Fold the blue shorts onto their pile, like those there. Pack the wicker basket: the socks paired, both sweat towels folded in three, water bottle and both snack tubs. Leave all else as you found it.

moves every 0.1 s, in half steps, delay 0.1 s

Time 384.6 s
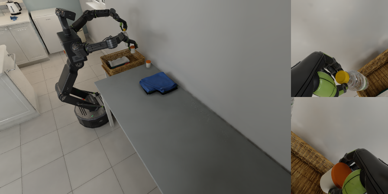C544 R459702665510599507580488559049t515512624i520577626m504576625r488571622l472590609e422641572 L435666712500600500412500453019t516469624i521432625m504439625r487441622l472439609e337626717

R500502504 L499498502t501482494
R501508510 L502504504500502500500
R504516517 L508510505499502502500
R506522520 L512514507498502503500
R509526524 L515518510496502502500
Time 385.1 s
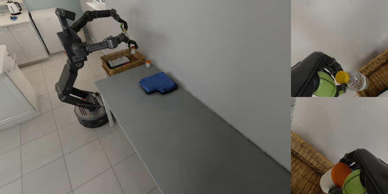C544 R461706668510599507580488559049t515512624i520577626m504576625r488571622l472590609e422643576 L437669713498600499411497454019t515469624i521432625m504439625r487441622l472439609e340629716

R507530526500502500500 L517522511497504501500
R509532524 L515526510499504502500
R507534523t501513499i500495499 L513526510498502503500
R506536518 L510526506498502503500
R506536513499502497500 L507528507498504503500
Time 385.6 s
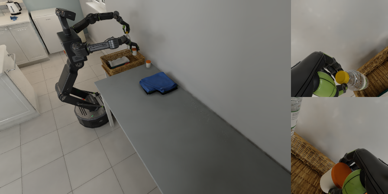C544 R463716675509599507581488558049t515512624i521577625m504576625r488571622l472590609e423649584 L441677716494600496410493456019t515469624i521432625m504439625r487441622l472439609e345635714

R504536509 L504528505
R502536508 L502530504497502501500
R501538506 L501530503
R501538506 L501532503500502500500
R501538503 L501534503
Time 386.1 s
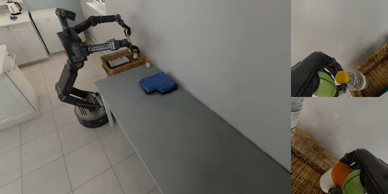C544 R465727677510599507581488557049t516512624i521577625m504576625r488571622l472590609e423655588 L443687717492600495409491459019t515469624i521432625m504439625r487441622l472439609e347641714

R502540501 L499536502500502500500e508522498
R501540503 L500536500e508516495
R499542502 L497536501
R499542502 L498538499500502500500
R500542500 L497538501
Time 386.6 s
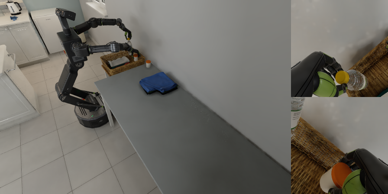C544 R466738677510599507581488557049t516512624i521577625m504576625r488571622l472590609e423661591 L444697717492600495409491460019t515469624i521432625m504439625r487441622l472439609e348645714

R497540501 L497536501
R498534499 L497530501500502500500
R498524499 L497522501
R498516499 L496514500
L497504498498500499500
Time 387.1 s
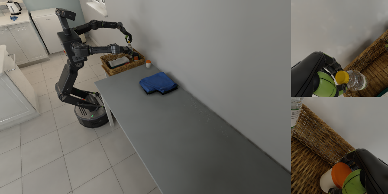C544 R466747678510599507581488557049t516512624i521577625m504576625r488571622l472590609e422668593 L444707718491599495408490461019t515469624i521432625m504439625r487441622l472439609e349650714

R496498500
L497492498500500500500
hold
hold
L496494500
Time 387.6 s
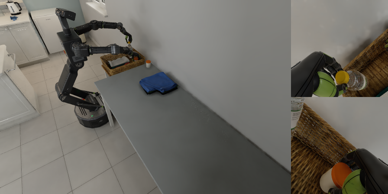C544 R466748678510599507581488557049t516512624i521577625m504576625r488571622l472590609e422668594 L445707717491599494408489461019t515469624i521432625m504439625r487441622l472439609e349651714

hold
hold
hold
hold
hold
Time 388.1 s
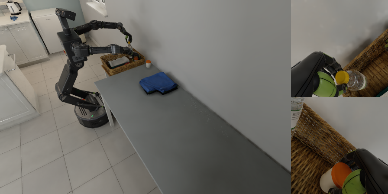C544 R466748678510599507581488557049t516512624i521577625m504576625r488571622l472590609e422668593 L445707718491599494408489461019t515469624i521432625m504439625r487441622l472439609e349651714

hold
R497498498 L496496500
R498500499 L496498500
R498502499 L496500500
R496504500 L496500500500500500500
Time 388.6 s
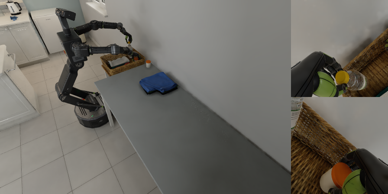C544 R466749678510599507581488557049t516512624i521577625m504576625r488571622l472590609e422669594 L444708718491599494408489461019t515469624i521432625m504439625r487441622l472439609e349652714

R496506500 L496502500
R496508500 L497504498
R497508498 L498506499500500500500
R498506499 L498506499
R498506499 L497504498
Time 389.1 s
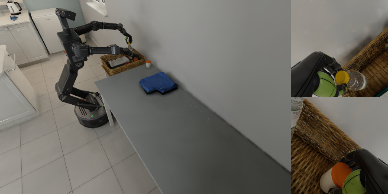C544 R466751678510599507581488557049t516512624i521577625m504576625r488571622l472590609e421670594 L445711718490599494409489461019t515469624i521432625m504439625r487441622l472439609e349653714

R497506498 L497502498500500500500
L496500500
R497504498 L497500498
L496500500
hold
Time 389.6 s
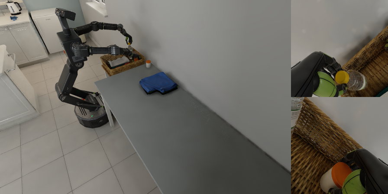C544 R466752678510599507581488557049t516512624i521577625m504576625r488571622l472590609e421671595 L445712718490599494409489461019t515469624i521432625m504439625r487441622l472439609e350654713

hold
L497500498499500502500
hold
hold
Lt503482494m500501500
Rt500511499 Lt503483494i499515495
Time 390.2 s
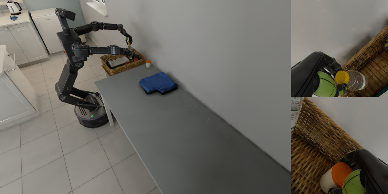C544 R466752678510599507581488557049t516512624i521577625m504576625r488571622l472590609e421671595 L445712718489599494409488461019t515469624i521432625m504439625r487441622l472439609e350654713

Rt500505500i500497500m500497499 L497502501t501492498i499507498
Rt500499500i500501500m500501500 Lt500501500i500500501m500500499
Rt500498500i500503500m500502500r500503500l500502499 Lt500502500i500498500m500498500r500497500l500497500
Rt500496500i500504500m500504500r500505500l500504498 Lt500504500i500496500m500495500r500495500l500495500
Rt500489500i500512500m500514500r500515500l500508497 Lt500512500i500489499m500488500r500486500l501487500
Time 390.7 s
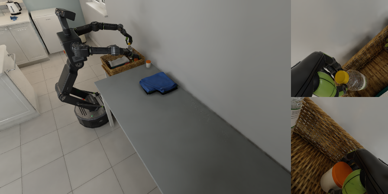C544 R466753678510599507581488557054t515510625i521580625m504579625r488573622l473590609e421672595 L445712718489599494409488461024t515472624i521429625m504437625r487438622l472436609e350655713

Ri500512500m500515500r500520500l500507497 Lt500517500i500481499m500483500r500481500l500484500
Rt500494500m500510500l499506498 Li500483499m500484500l500486500
Rl499501500 Lt500507500i500495500m500485499r500490500l500491500
Rl499499500 L496496500i500506501m500494500l500494500
R498496499l500498501 Lm500500501
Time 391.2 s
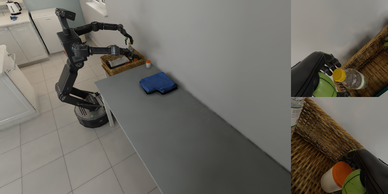C544 R466753678510599507581488557076t515501625i521592625m504592625r488593622l472595607e421672595 L445712718489599494409488461059t515488624i521414625m504415625r487418622l472417609e350654713

Lm500503501
L497496498m500503500
R496496500
L497494498
R498494499
L496496500
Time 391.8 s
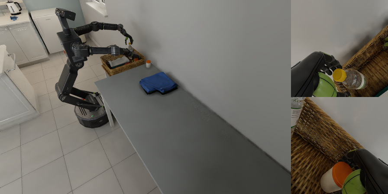C544 R466753678510599507581488557076t515501625i521592625m504592625r488593622l472594607e421671595 L445712718489599494409488461055t515488624i521418626m504418625r487417622l472415609e350654713

hold
R496496500 L496496500
hold
L496496500
R498496499
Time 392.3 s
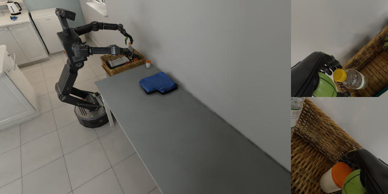C544 R466752678510599507581488557076t515501625i521592625m504592625r488593622l472594607e421671595 L445711718489599494409488461055t515488624i521418626m504418625r487417622l472415609e350654713

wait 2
R497496501 L497496501
R497488501 L499492502
R496480500 L500484500
R497468498 L502474501
R498458499 L501466503
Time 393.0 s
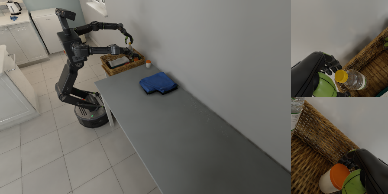C544 R466748678510599507581488557076t515501625i521592625m504592625r488593622l472594607e422669594 L445709718489599494409488461055t515488624i521418626m504418625r487417622l472415609e351653712

R497448501 L501456503
R497442498 L499450502
R497438498500502500500 L496448500501500498500
R499438497502506501500e501462494 L489452498502498497500e492474505
R503436492503508499500 L482454498e482466514
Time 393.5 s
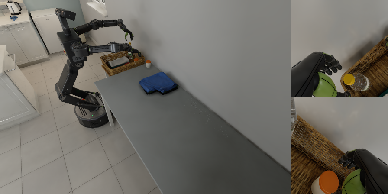C544 R466734678510599507582488556076t515501625i521592625m504592625r488593622l472594607e423660591 L446697718490599495409489461055t515488624i521418626m504418625r487417622l472415609e350647711

R506434487501510498500 L472458499502498497500e475468525
R509436482501510498500 L463460498503498495500e463468536
R511442479502510501500 L457464497503498495500
R513446475502510501500 L455462496503496495500
R513460475503510499500 L455468496502496497500
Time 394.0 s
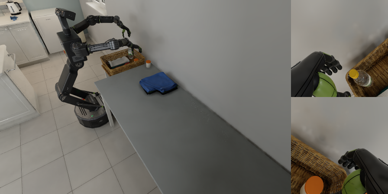C544 R470718673511599508587486547076t515501625i521592625m504592625r488593622l472594607e423651585 L437687718495600497409494458055t515488624i521418626m504418625r487417622l472415609e340638721

R520472472503514499500 L456470499502498497500
R524480470503518499500 L457470501502498497500
R529482464503520499500 L455470505
R534484457503520499500 L452470505501498498500
R539486453503520499500 L449470506499498497500e456478522
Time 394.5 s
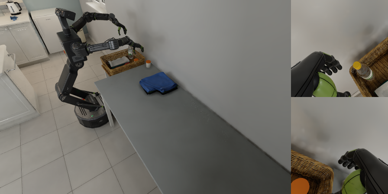C544 R477713664513599509593485533076t515501625i521592625m504592625r488593622l472594607e423649580 L426679719498600499410497456055t515488624i521418626m504418625r487417622l472415609e329632728

R540486454503520499500 L448474508499496497500
R543488454503520499500 L447476509501496498500
R544490456503520499500 L445476508501498498500
R543494458503520499500 L444478507501498498500
R539496463503520499500 L445482506501498498500
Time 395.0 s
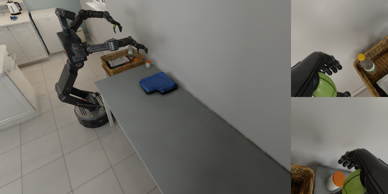C544 R488711653514599509597484516076t515501625i521592625m504592625r488593622l472594607e423649577 L413674721500600500411500454055t515488624i521418626m504418625r487417622l472415609e318628733

R536502468503520499500 L446484504
R534508476503520499500 L444488503
R533518481503520499500 L442488502e452494513
R532528482503518499500 L442490502
R528532485503516499500 L446492499
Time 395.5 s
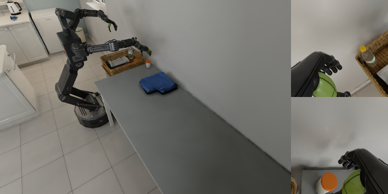C544 R499714646516598508599484498076t515501625i521592625m504592625r488593622l472594607e424652579 L399670722501600500412501453055t515488624i521418626m504418625r487417622l472415609e305627737

R525530487503516499500 L453494499
R519524493503512499500 L463494498
R512516496501508498500 L475496499
R504508498 L487498499
L494498499
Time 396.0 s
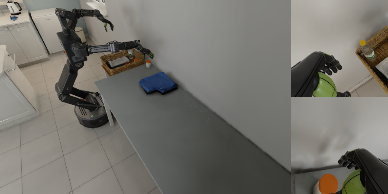C544 R505721644517598508598484487076t515501625i521592625m504592625r488593622l472594607e423658585 L389670722500600500412500453055t515488624i521418626m504418625r487417622l472415609e295628740

hold
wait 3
L501498498
hold
hold
hold
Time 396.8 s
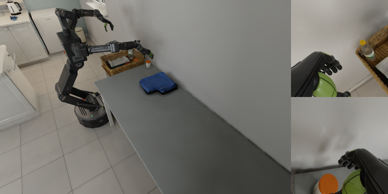C544 R505721644517598508598484487076t515501625i521592625m504592625r488593622l472594607e423658585 L389670722500600500412500453055t515488624i521418626m504418625r487417622l472415609e295627740

R496502500500498500500
R494506501499498502500
R493514500499496502500
R490518501497494501500
R490524501496492502500
R492528502496492502500
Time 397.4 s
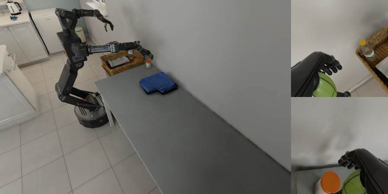C544 R503725645516598507598485491076t515501625i521592625m504592625r488593622l472594607e423660585 L389670722500600500412500453055t515488624i521418626m504418625r487417622l472415609e295627740

R496528500
R497528498499498502500
R498530499
R497528501
R497526501
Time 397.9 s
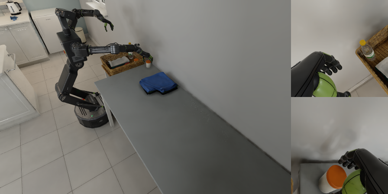C544 R503732645514599506599486494076t515501625i521592625m504592625r488593622l472594607e423664587 L389670722500600500412500453055t515488624i521418626m504418625r487417622l472415609e295627740

R497522498
R497516498
R499510497
R498504499
hold
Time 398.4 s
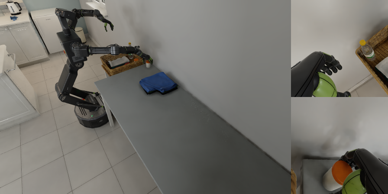C544 R503738645514599506599486494076t515501625i521592625m504592625r488593622l472594607e423668589 L389670722500600500412500453055t515488624i521418626m504418625r487417622l472415609e295627740

hold
hold
R498496499t500504500i500495500m500495500r500496500l500496502 L498498499
hold
Rt500504500i500495500m500495500r500496500l500496501
Rt499504500i500495500m500495500r500496500l500494501
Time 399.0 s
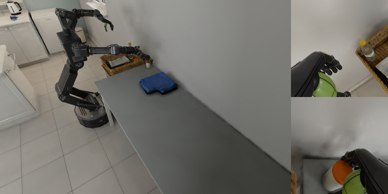C544 R503739645514599506599486494068t516504625i521587625m504588625r488589622l472590609e423668589 L389670722500600500412500453055t515488624i521418626m504418625r487417622l472415609e295627740

Rt499504500i500495500m500495500r500496500l500494500
Rt500504500i500495500m500495500r500496500l500495500
Rt500504500i500495500m500495500r500495500l500496500
Rt500504500i500495500m500495500r500495500l500495500
Rt500504500i500495500m500495500r500495500l500495500
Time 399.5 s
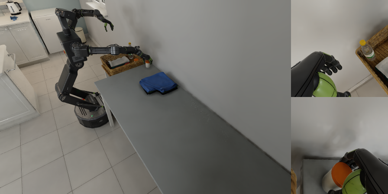C544 R503738645514599506599486494054t515510625i521580625m504580625r488582622l472581609e423668589 L389670722500600500412500453055t515488624i521418626m504418625r487417622l472415609e296627740

Rt500504500i500495500m500495500r500495500l500495500
Rt500499500i500495500m500498500r499495500l500495500
Rt500504500i500499500r499493500
Rt500509499i500498499m500499499
Rt501514498i500496499m500498499
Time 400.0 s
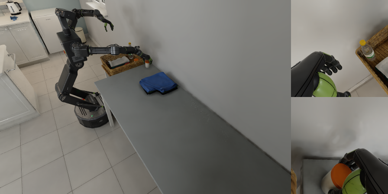C544 R503738645514599506599486494051t515511625i521577625m504577626r487574622l472574609e423668589 L389670722500600500412500453055t515488624i521418626m504418625r487417622l472415609e296627740

Rt501512499
Rt500512499i500492499m500494499r500498500l500498500
Rt500511499
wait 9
R497486498
R497476498
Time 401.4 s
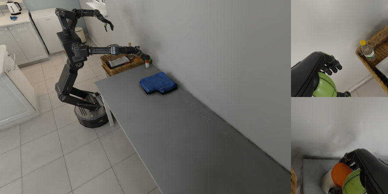C544 R503738645514599506599486494049t515513624i521577625m504577625r487571622l472572609e423667588 L389670722500600500412500453055t515488624i521418626m504418625r487417622l472415609e295627740

R497462498
R495452497
R494444499
R493446500
R491452504500494500500
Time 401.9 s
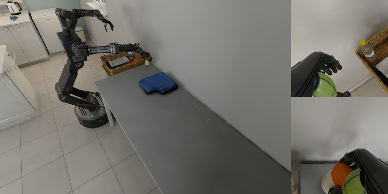C544 R502729645514599506599486494049t515513624i521577625m504577625r487571622l472572609e423662585 L389670722500600500412500453055t515488624i521418626m504418625r487417622l472415609e295627740

R486456508500490500500
R475460517500486500500e501472491
R464462527500482500500
R457468535500480500500
R454474540500480500500
